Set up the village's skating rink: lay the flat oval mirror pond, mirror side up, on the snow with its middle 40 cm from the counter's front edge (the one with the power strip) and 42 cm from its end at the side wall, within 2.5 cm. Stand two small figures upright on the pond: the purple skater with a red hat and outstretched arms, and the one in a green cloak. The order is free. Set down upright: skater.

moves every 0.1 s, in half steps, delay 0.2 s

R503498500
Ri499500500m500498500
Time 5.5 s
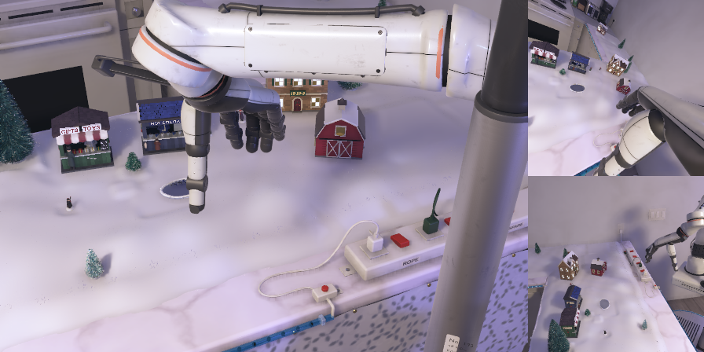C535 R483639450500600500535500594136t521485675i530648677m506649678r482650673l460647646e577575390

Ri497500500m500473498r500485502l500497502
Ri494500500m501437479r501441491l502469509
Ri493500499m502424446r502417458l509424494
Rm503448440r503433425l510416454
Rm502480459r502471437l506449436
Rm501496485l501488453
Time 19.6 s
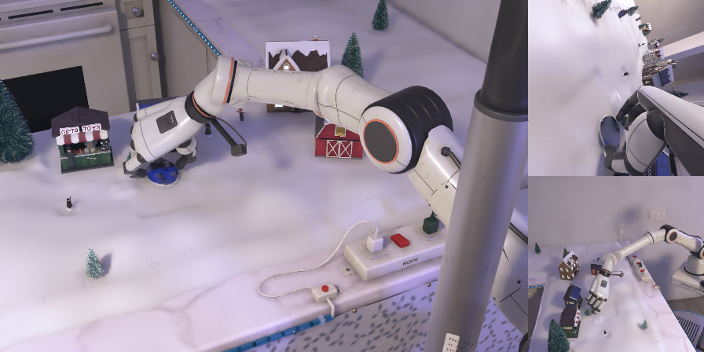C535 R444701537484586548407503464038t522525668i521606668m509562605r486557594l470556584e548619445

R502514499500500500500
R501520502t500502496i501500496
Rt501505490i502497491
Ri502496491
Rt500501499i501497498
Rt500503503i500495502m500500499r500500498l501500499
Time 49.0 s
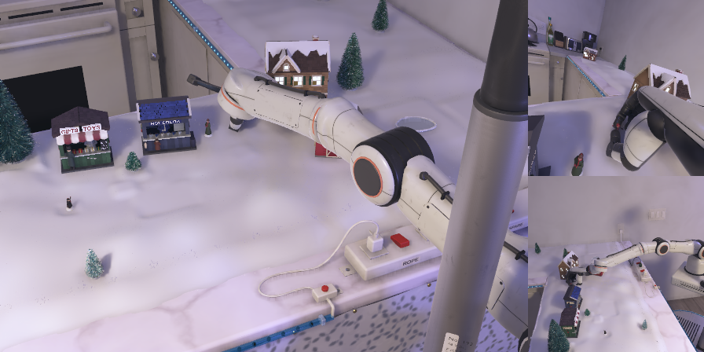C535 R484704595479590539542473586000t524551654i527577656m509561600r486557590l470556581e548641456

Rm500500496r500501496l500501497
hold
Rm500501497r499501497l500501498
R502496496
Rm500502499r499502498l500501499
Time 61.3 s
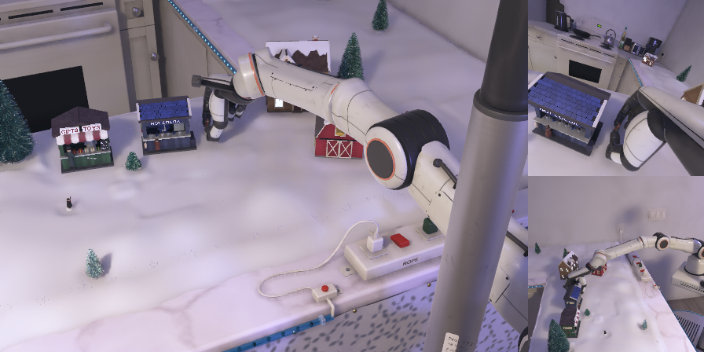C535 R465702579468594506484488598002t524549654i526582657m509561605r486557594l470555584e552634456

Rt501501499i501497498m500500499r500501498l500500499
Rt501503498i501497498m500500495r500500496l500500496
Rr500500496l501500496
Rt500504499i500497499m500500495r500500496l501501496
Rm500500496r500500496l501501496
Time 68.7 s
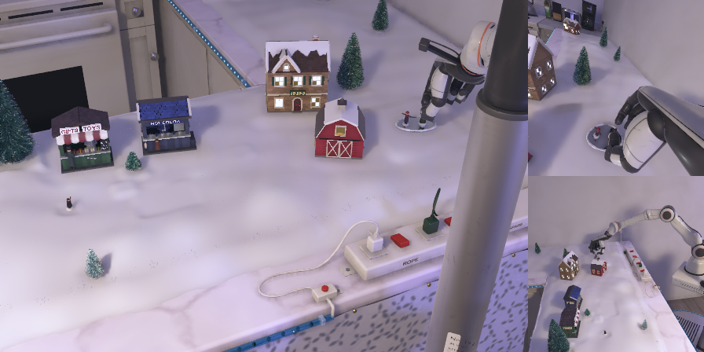C535 R590692587470595509522498598008t525545654i525588657m509562605r486559592l469556583e601600449

R504442412t498486502i498513500r500499501
R505446407t496484511i498512508
R504450410t497489511
R504456418i498506508
R504464434t498500502
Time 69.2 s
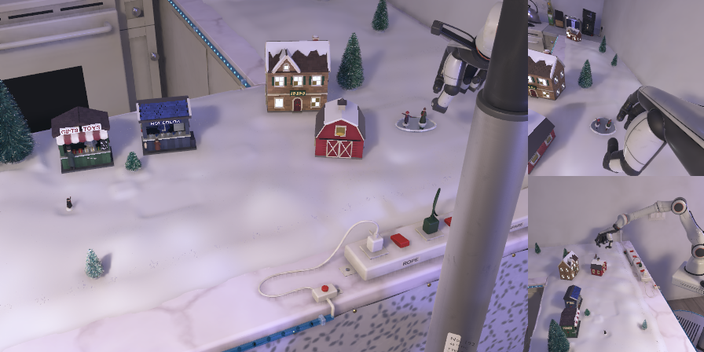C535 R590676569470595510523497597029t522531658i523601659m508562605r486557594l470556584e601585430

R502478462
Rt498500500
Rt502499500
hold
hold
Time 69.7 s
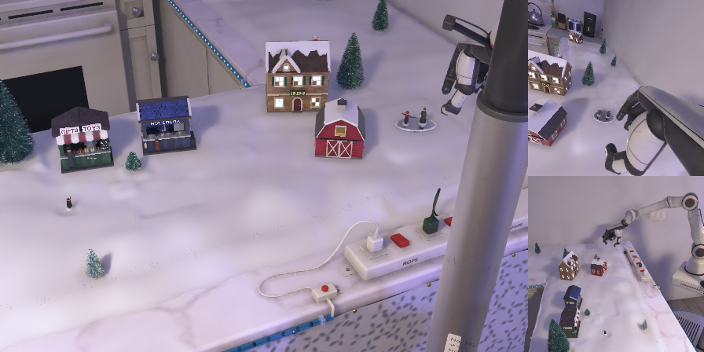C535 R591668555470595509522497597036t519527666i521607667m508562605r486557594l470556584e600578417

hold
hold
R500500497
hold
hold
hold
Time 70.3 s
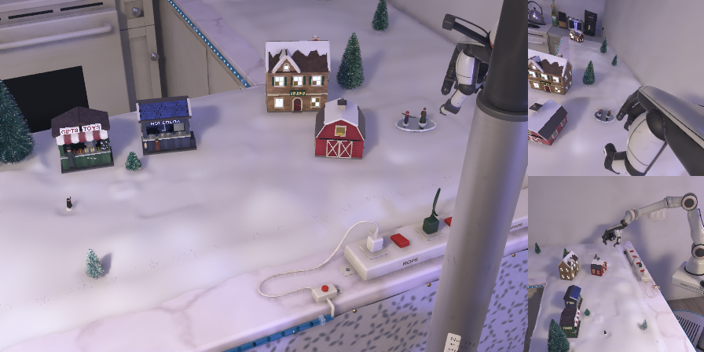C535 R591668555470595508522498598037t521526666i521607667m508562605r486557594l470556584e600579417

hold
hold
hold
hold
hold
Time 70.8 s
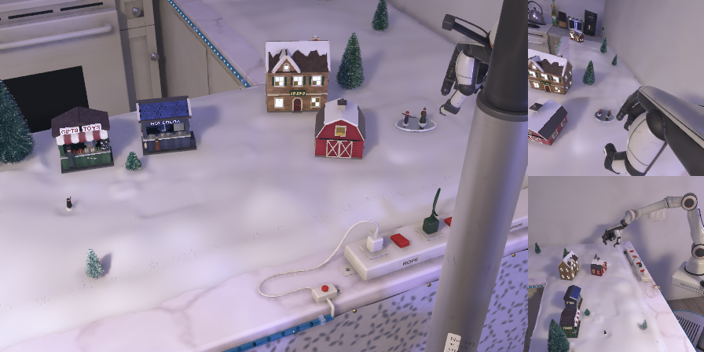C535 R591669555470595508522498598037t521526666i521607667m508562605r486557594l470556584e600579418

hold
hold
hold
hold
hold
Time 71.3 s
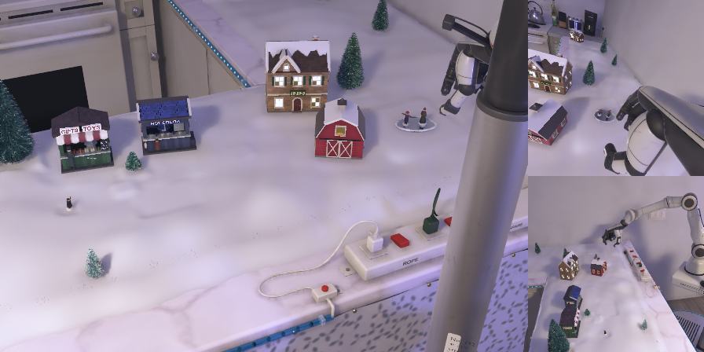C535 R591669555470595508522498598037t521526666i521607667m508562605r486557594l470556584e600579418

done
